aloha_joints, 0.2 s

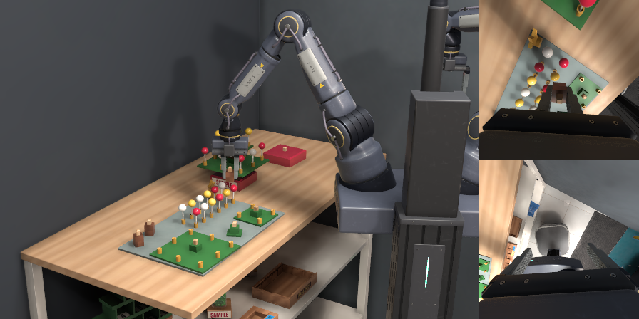R joints -24 9 5 103 -19 79 35, 358 -118 360, 0 0 -100, 0 -100 0, 110. L joints 40 18 -40 110 11 36 -83, 160 560 128, 0 0 -100, 1 -100 0, 25. Torso joints 573. Base. Camera -1916 367 962, 93 7 -35, 8 -100 0
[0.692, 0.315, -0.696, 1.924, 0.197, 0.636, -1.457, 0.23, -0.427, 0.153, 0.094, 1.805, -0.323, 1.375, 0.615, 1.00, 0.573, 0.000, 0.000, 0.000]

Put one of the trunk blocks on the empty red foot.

[0.501, 0.304, -0.711, 1.995, 0.099, 0.590, -1.281, 0.00, -0.426, 0.153, 0.094, 1.805, -0.322, 1.375, 0.614, 1.00, 0.573, 0.000, 0.000, -0.001]
